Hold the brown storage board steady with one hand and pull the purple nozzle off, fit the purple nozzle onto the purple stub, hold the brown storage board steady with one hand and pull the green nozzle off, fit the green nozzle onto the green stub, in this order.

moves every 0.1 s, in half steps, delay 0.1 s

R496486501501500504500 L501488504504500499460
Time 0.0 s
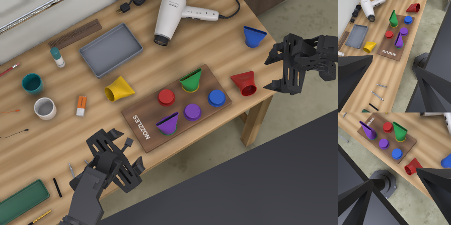C570 R559837395452588507515500599066 L474823344525581553563528428066

R481490497501498504500 L504496515500502500460
R460498490501492502500 L507508533494506500460
R427508483499486502500 L513528561485512500474
R398514476499480502500 L513544586479518500500
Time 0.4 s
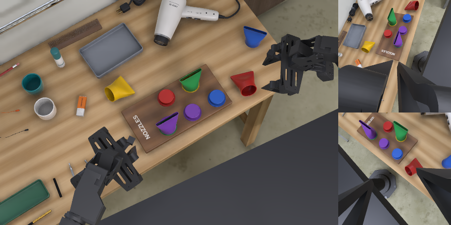C570 R557838394453588506513500599066 L475825345526583550561526425000

R379520473499478502500 L513558600476522496500
R372522471499478502500 L513566606477526492500
R369524470499480504500 L513568608482526486500
R367524470500480506500 L516570610485526481500
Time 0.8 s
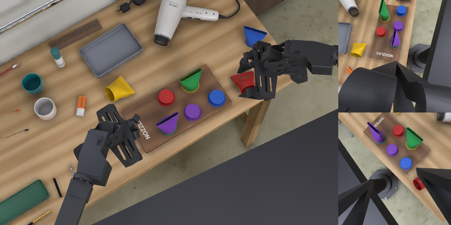C570 R541844391455589500502501600066 L477836359532589534549515414000

R367524470500480508500 L518570611490526478500
R367522468501480510500 L521568613495526474500
R371520467500480515500 L520568611501526473500
R372520463500480516500 L516568610505524472500
